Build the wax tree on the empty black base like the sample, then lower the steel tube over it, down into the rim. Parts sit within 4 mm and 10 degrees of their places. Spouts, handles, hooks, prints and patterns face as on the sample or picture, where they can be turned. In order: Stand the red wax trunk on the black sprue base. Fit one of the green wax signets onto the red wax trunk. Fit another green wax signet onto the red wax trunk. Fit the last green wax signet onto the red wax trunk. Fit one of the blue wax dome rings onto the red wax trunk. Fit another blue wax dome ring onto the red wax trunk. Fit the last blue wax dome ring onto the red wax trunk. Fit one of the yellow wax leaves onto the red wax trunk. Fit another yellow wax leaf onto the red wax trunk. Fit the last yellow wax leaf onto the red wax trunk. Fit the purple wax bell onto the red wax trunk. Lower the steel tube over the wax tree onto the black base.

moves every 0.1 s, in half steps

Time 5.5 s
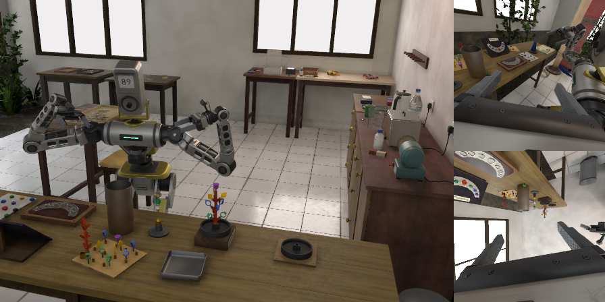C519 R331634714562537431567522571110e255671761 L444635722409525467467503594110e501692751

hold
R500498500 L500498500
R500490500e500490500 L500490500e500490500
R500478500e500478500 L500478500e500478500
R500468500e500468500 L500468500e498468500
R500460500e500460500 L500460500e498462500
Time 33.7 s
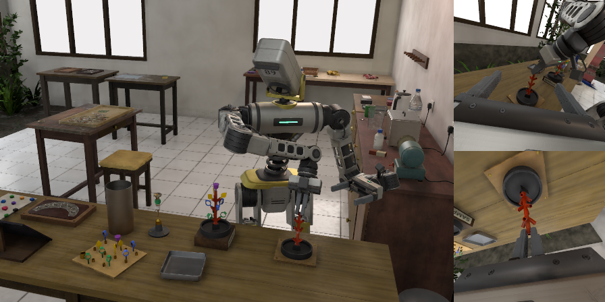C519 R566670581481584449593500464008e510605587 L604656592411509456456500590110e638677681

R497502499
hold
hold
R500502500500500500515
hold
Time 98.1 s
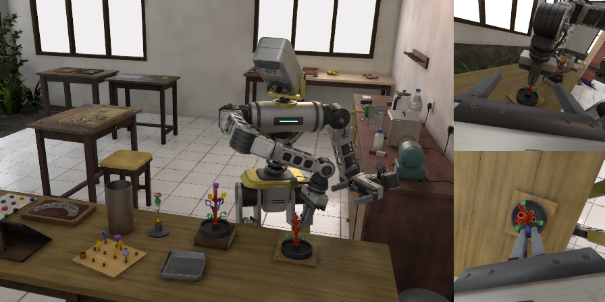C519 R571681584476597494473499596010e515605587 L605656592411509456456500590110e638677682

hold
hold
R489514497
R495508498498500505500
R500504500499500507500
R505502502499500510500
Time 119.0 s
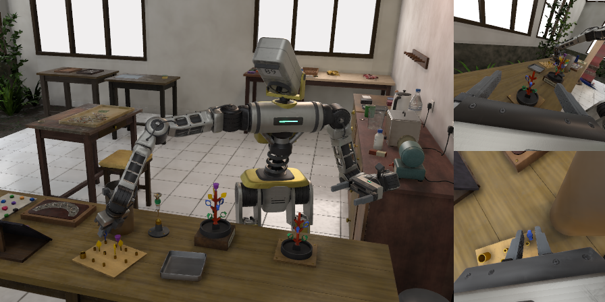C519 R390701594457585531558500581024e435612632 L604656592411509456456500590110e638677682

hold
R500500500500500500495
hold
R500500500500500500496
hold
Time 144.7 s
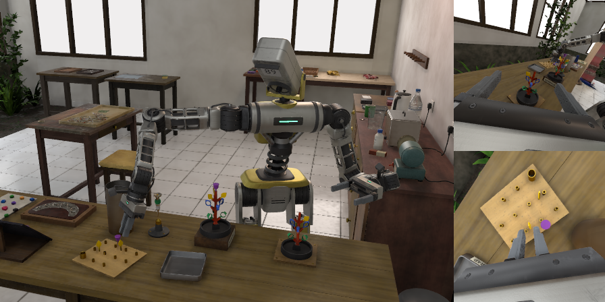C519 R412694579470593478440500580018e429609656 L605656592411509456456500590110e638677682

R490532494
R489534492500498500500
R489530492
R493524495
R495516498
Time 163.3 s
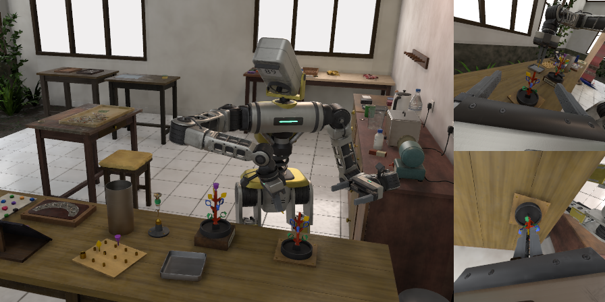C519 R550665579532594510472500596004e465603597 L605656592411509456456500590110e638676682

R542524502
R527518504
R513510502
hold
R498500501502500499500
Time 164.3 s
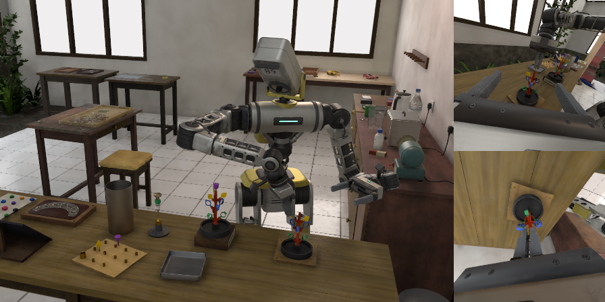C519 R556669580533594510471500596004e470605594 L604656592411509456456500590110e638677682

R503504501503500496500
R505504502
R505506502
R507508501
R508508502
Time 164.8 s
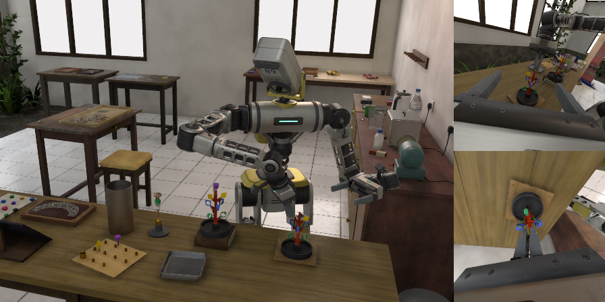C519 R558671580535593511471499596004e470606594 L604656592411509456456500590110e638677682

R514506504497500506500
R519504506496500514500
R522506506496500514500
R520510507498500508500
R514512506498500505500
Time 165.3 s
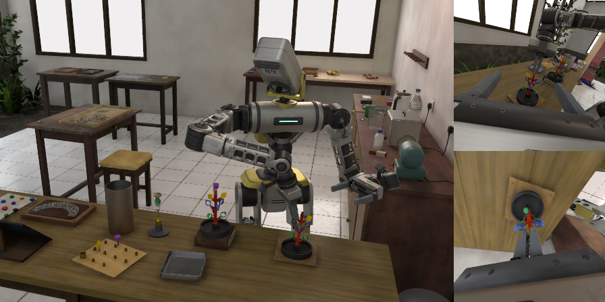C519 R563673582528596509471500596004e478605591 L604656592411509456456500590110e638677682

R512514505
R511516503
hold
R498508501503498496500
R487502500503498494500
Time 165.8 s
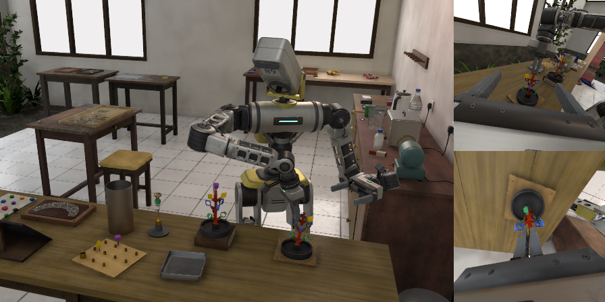C519 R564673582527596508471500596004e479605590 L604656592411509456456500590110e638677682

R480500497505500488500
R481500494504500486500
R489498497502500492500
hold
R500500500
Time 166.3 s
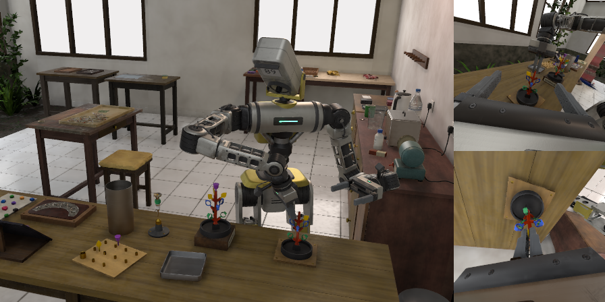C519 R560673581534593511470500596004e473607593 L604656592411509456456500590110e638677682

hold
hold
hold
R500500500500500500514
hold
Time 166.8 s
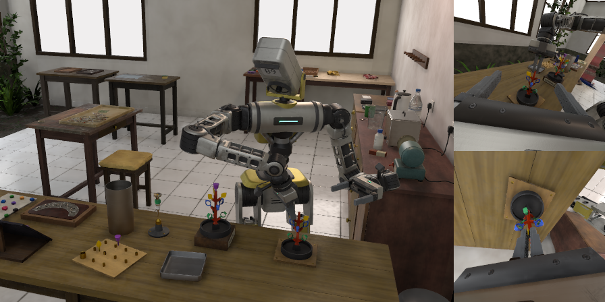C519 R560673581534593511471500596018e473608593 L604656592411509456456500590110e638677682

hold
hold
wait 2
R495484498
R486470496
R466468487
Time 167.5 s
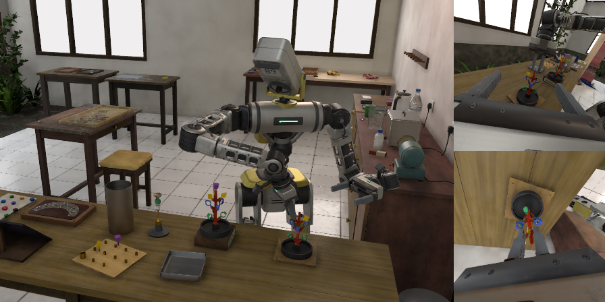C519 R559670580534593511471500596018e471606594 L605656592411509456456500590110e638677682

R440476478498500501500
R417488472497500506500e446488531
R403500473497498511500e450484534
R399508473494498514500 Le502502499
R396510476493498517500e452496537
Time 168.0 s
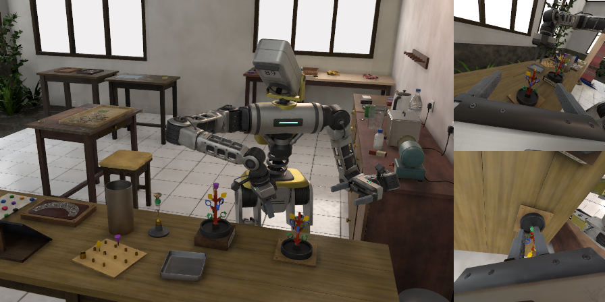C519 R539668574529595509470501595018e458603602 L604657592410509456456500590110e638677681

R396510479492496518500
R393516483493496520500
R396514484492498518500
R395516486492498518500
R394516489493498520500
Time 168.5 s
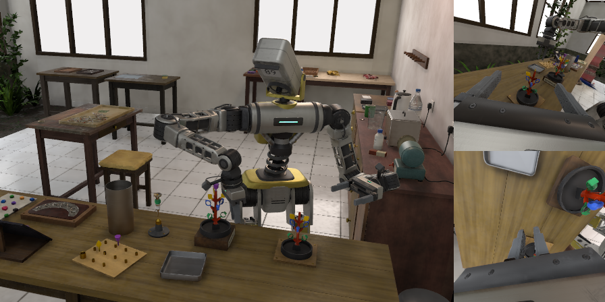C519 R508671569511599501467503594018e446604613 L604656592411509456456500590110e638677681

R394514489493498520500e466498543
R393514492493496520500e467500545
R395516495492496518500e472502545
R394518498493498520500
R394516498493498520500
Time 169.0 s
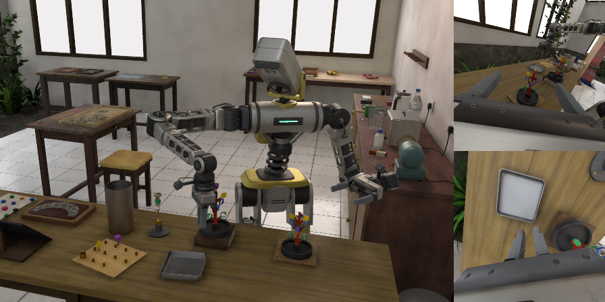C519 R479675567493600494464503593018e438604625 L604656592410509456456500590110e638677682

R394516502493498520500
R394518505493498520500
R394518505494498519500
R395516507493498517500
R395516507492496518500
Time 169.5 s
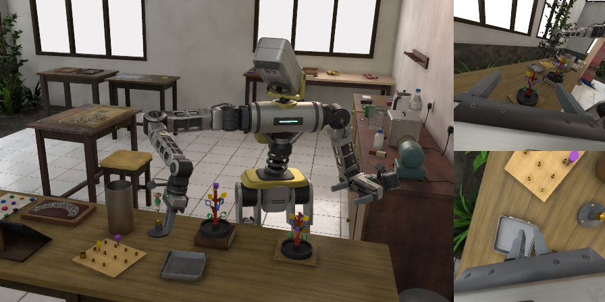C519 R450680568477596487461503592018e433607638 L604656592411509456456500590110e638677682

R395518511493496520500
R396518513494498519500
R397518515494498519500
R396518518493498520500
R398518521494498519500
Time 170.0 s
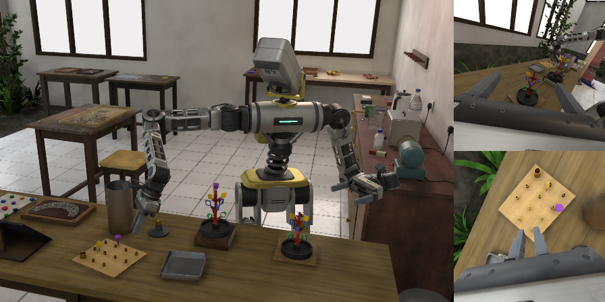C519 R421685572460590481459501591018e430608648 L604656592411509456456500590110e638677682

R404518520495498516500
R413520520495498512500
R426520519497500506500
R441520516499500503500
R459518508
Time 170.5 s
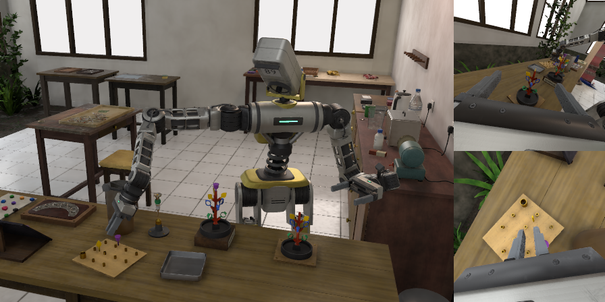C519 R399690577452585478458500591018e430608652 L604656592411509456456500590110e638677682

R476516502
R490510499
hold
hold
hold
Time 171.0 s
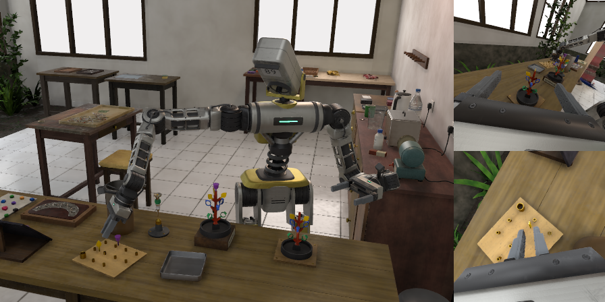C519 R395693577452585477457500590018e430608651 L604656592411509456456500590110e638677682

R495510498500504500500
R486520496498508501500
R483528493500508500500
R483530493500506500500
R486528494
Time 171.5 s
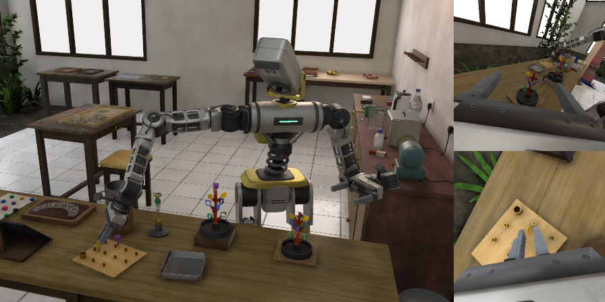C519 R392699576451585480462500593018e431610645 L604656592411509456456500590110e638677682

R488522495
R493514495
R496510497
hold
hold
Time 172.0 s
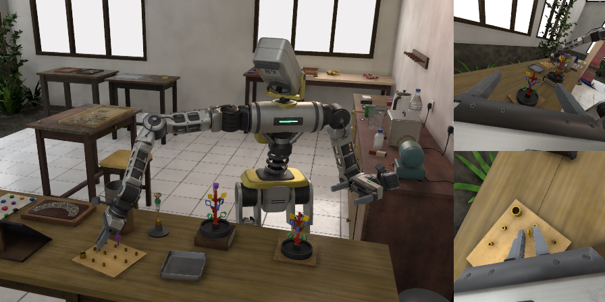C519 R390702575451585480462500593018e432611641 L604656592411509456456500590110e638677682

hold
R500500500500500500488
hold
hold
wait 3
R500484500
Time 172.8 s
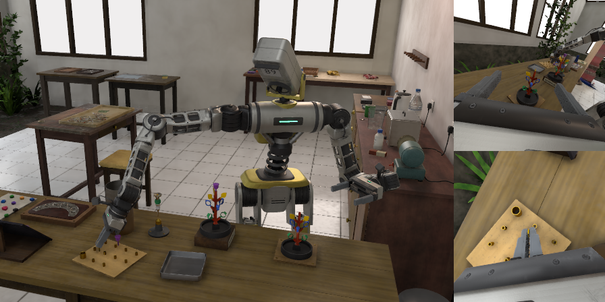C519 R390702575451585480462500593004e432611641 L604656592411509456456500590110e638677682

R502466499
R514448497500502500500
R532438492499504498500
R555432488495508496500
R570434487492516493500
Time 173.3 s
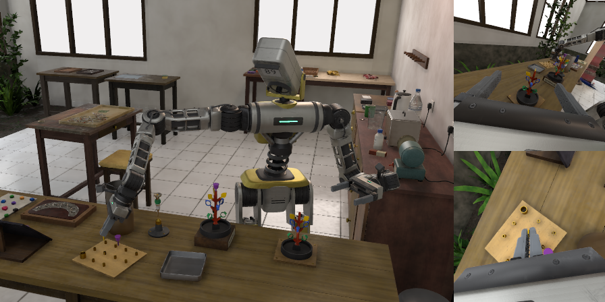C519 R397688574452585480465502594004e430608649 L604656592411509456456500590110e638677682

R577440488487522489500
R577448490486526487500
R576454493486528487500
R579460494486528487500
R581462495487530484500
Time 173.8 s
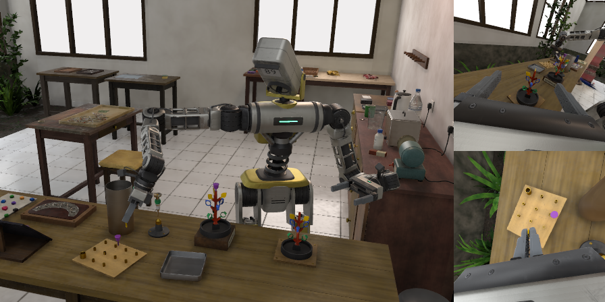C519 R418674572457588480489517598004e430607651 L604656592411509456456500590110e638677682

R581464495487530484500
R582466497488528486500
R583468498488528486500
R584470500488530486500
R585474502488530486500
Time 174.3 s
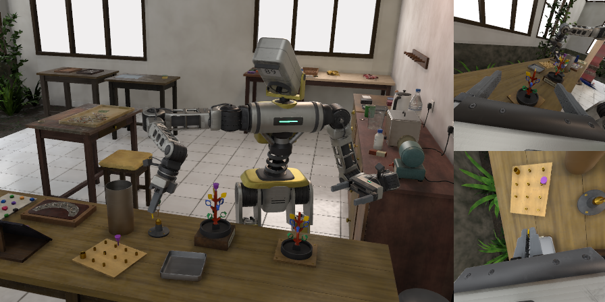C519 R441665571463591480520528594004e430607647 L604656592411509456456500590110e638677682

R585476502491530487500
R585478502491532487500
R588480503490532485500
R587482505490530485500e514488458 Le500500500
R588482507491530487500
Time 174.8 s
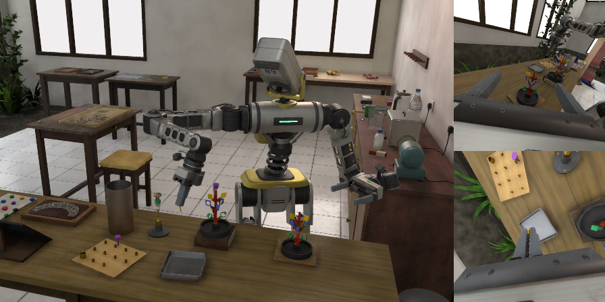C519 R462659572469593481546532583004e433606636 L604656592411509456456500590110e638677682

R588482507491532487500
R589488509492532486500
R587490510492530486500
R587492510492532486500
R588494512492532486500e538488443
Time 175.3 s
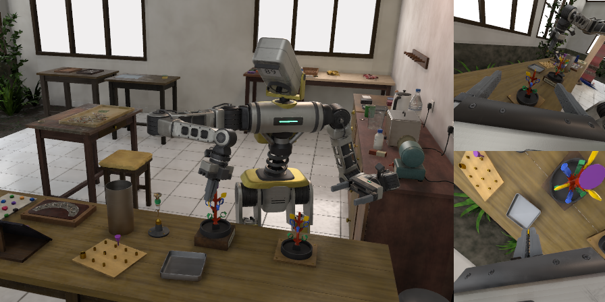C519 R489655574476595481574530560004e440603622 L604656592411509456456500590110e638677682

R589496513492532486500e542488443
R589496513494532485500e543492445
R587500514495532487500e546494446
R588502516495532487500e555494445
R589504518495532487500e558494448
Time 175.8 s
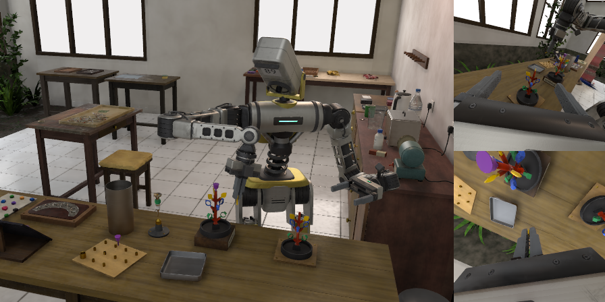C519 R513654578482597482591523534004e453601606 L604656592411509456456500590110e638677682

R586504517495532487500
R585508518495532487500
R586510520497532486500
R587512521497532486500
R588516523497532486500
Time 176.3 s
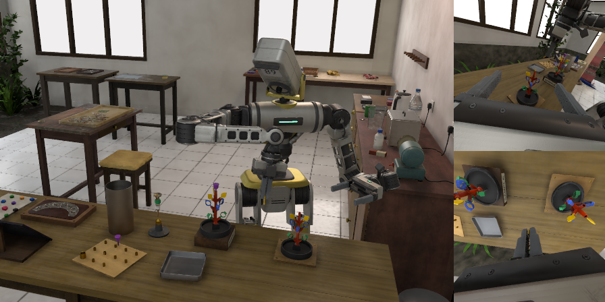C519 R537657584489598483599512504004e471601594 L604656592411509456456500590110e638677682

R586520524497532486500
R586522524498532488500
R584526525499526489500
R580528527500518491500
R569530522500512496500
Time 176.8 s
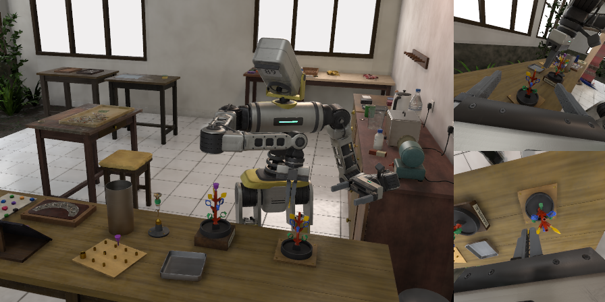C519 R560663591495598483598501479004e492607587 L604656592411509456456500590110e638677682

R552530517499506498500
R532528505499502498500
R514522497
R504512495
hold
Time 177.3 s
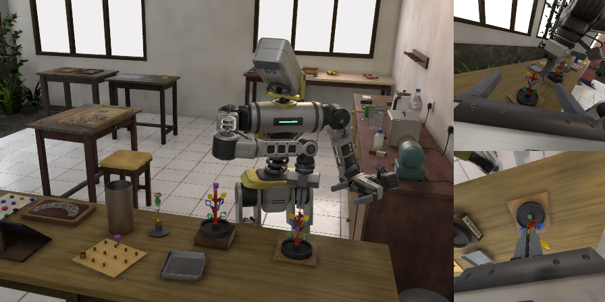C519 R568669592495598483597500476004e500611586 L604656592411509456456500590110e638677682

R500500500
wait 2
R499502498500498500500
R500506496499496498500e496496500
R499508494
R499506494
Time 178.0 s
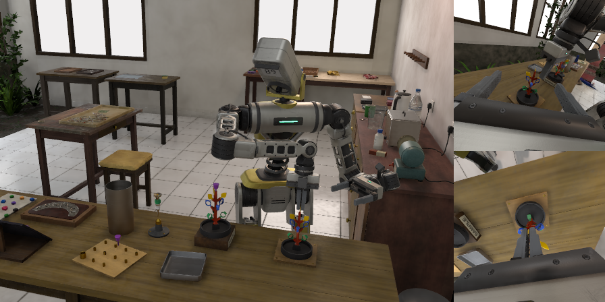C519 R568671591497598483598500478004e499610586 L604656592411509456456500590110e638677682

R499508494
R498508492
R495504487506500499500
R494504480512500498500
R495506478514500497500
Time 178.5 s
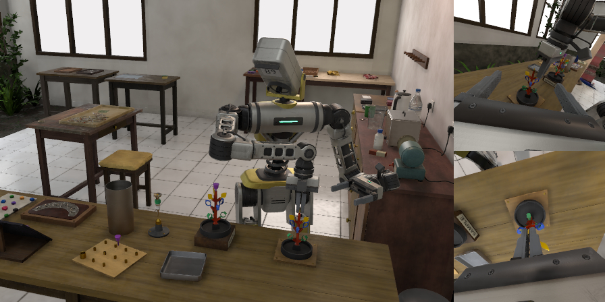C519 R567672589497599486598500478004e497611587 L605656592411509456456500590110e638677682

R496512480510500497500
R496514484506500499500
R497514486
R496516488
hold
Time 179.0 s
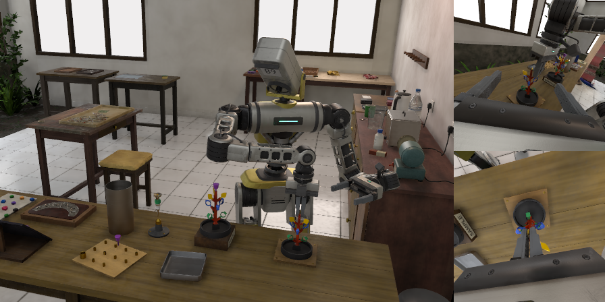C519 R567673585499600493598500478005e495613587 L604656592411509456456500590110e638677682

R498508501496502502500
R501502511492502502500
R502500517488500502500
R503500519486500503500
R505500513490500503500
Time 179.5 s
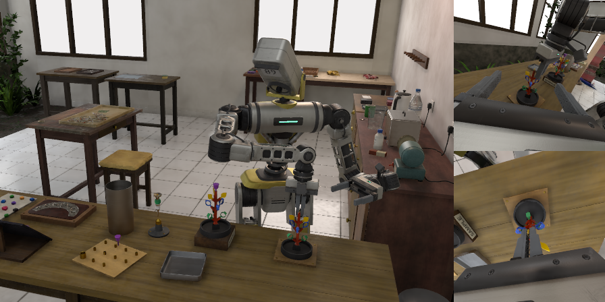C519 R567674588497599485597499477004e497612587 L604656592411509456456500590110e638677682

hold
hold
hold
R500498500500500500532
hold
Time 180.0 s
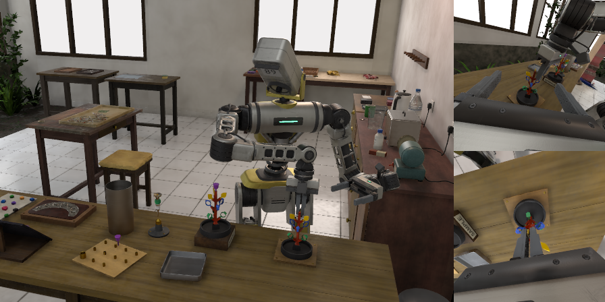C519 R567674588496599484597500477005e498612587 L604656592411509456456500590110e638677682

hold
hold
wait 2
R499486503
R496470502
R479458495500498500500
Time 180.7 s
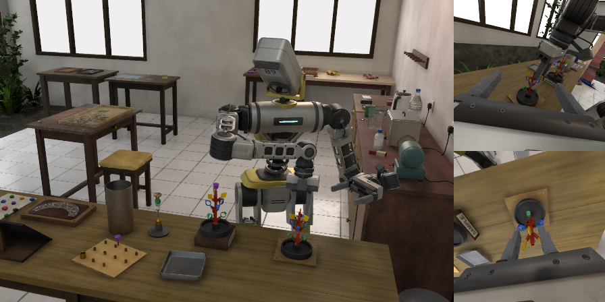C519 R567670589496599484597500478036e498610587 L604656592411509456456500590110e638677682

R456454485501496502500
R430460476503490505500
R414470471505482509500
R409478474505476513500
R410484476506474515500
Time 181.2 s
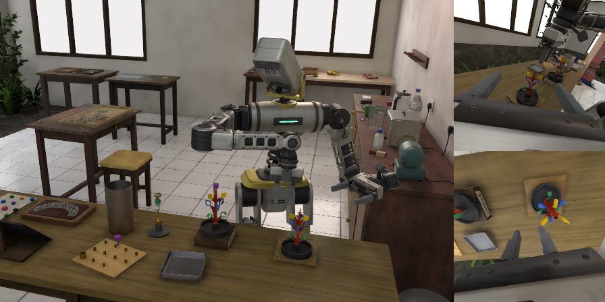C519 R548661583493599485599506490036e480604590 L604656592411509456456500590110e638677682

R409488479509472516500
R410490480509470516500e436482530
R410494485508470514500
R410496485509472513500
R408498486510472515500
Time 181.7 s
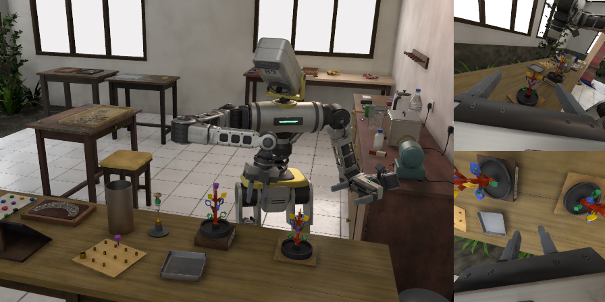C519 R526658578484598489597518515036e463602599 L605656592410509456456500590110e638677682

R409500488510472515500
R409504492510470515500
R408506493512470514500
R408508493511472512500
R410508494511472512500
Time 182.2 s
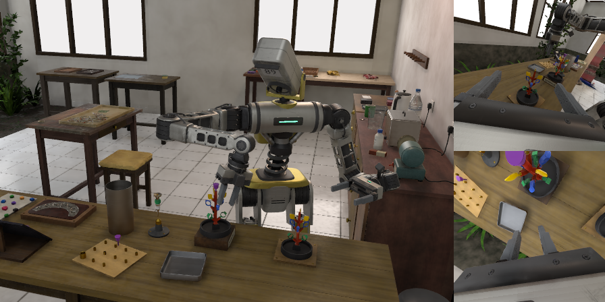C519 R498659575473596494585527545036e449603611 L604656592411509456456500590110e638677682

R410510497514472513500
R408514498516472512500
R409516499516472512500e471500543
R410518501516472512500
R411518503516472512500
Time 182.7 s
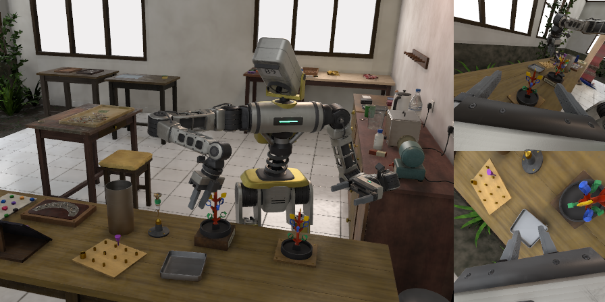C519 R474663575463593498567528569036e440604623 L604656592411509456456500590110e638677682

R410522506516472512500
R413522506516474509500
R413524506516474509500
R413528508517474511500
R414530510519474510500
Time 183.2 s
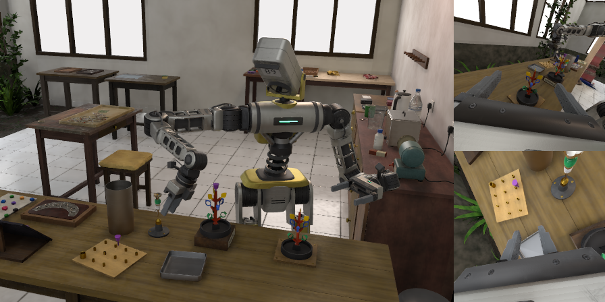C519 R452669576455589502547522586036e434607633 L605656592411509456456500590110e638677682

R415532512519474510500
R417534515519474510500
R418538517520474507500
R418540517520476507500
R422542519517480507500
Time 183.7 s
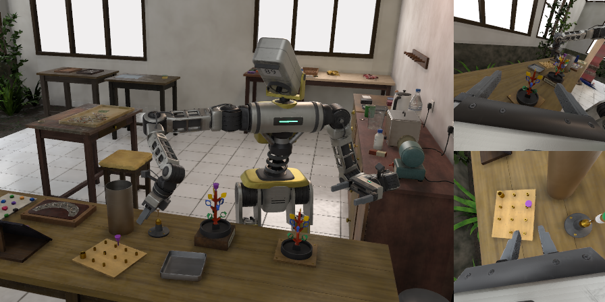C519 R426680581446584507521506598036e432608640 L604656592411509456456500590110e638677682

R428544518512484505500
R441542516506490503500
R454536516504496503500
R467528511
R479522507
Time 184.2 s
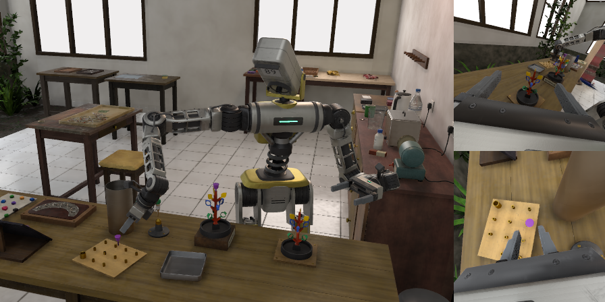C519 R411690585443582508513500599036e431609642 L604656592411509456456500590110e638677682

R492512502
hold
hold
R500500500
R497502499
R491510500
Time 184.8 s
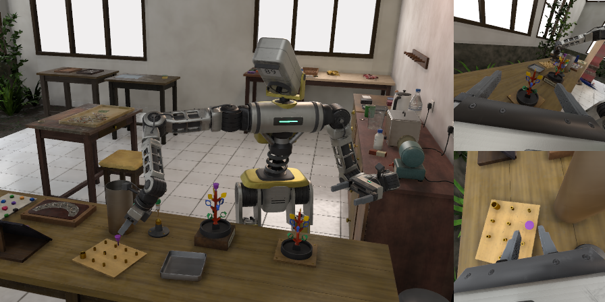C519 R410692585443582508513500599036e432609642 L604656592411509456456500590110e638677682

R488518502
R483526502
R480530502
R481528503
R483520502
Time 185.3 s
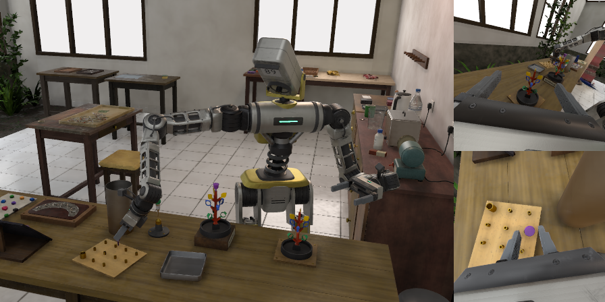C519 R405699586443582508513500599036e432611639 L604656592411509456456500590110e638677682

R489514501
R496510500
hold
hold
hold
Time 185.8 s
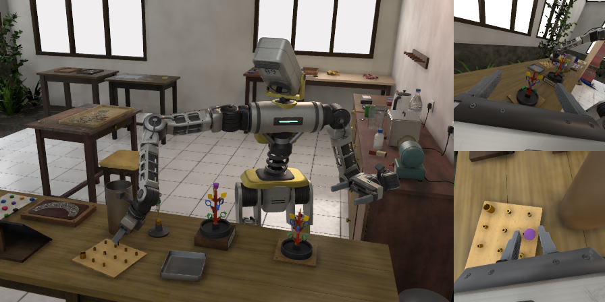C519 R404701586443582508513500599036e433611638 L604656592411509456456500590110e638677682

R500500500500500500496
hold
R500500500500500500496
hold
R500500500500500500496
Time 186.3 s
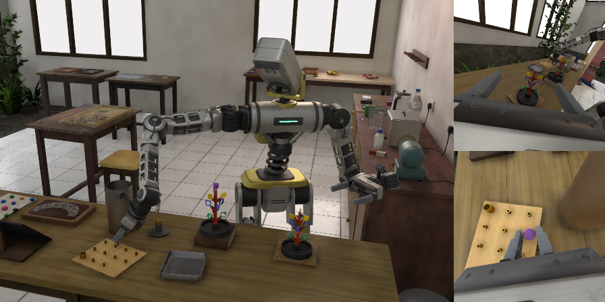C519 R404701586443582508513500599024e433611638 L604656592411509456456500590110e638677682

hold
R500500500500500500496
hold
R500500500500500500496
hold
R500500500500500500496
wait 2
R500482500
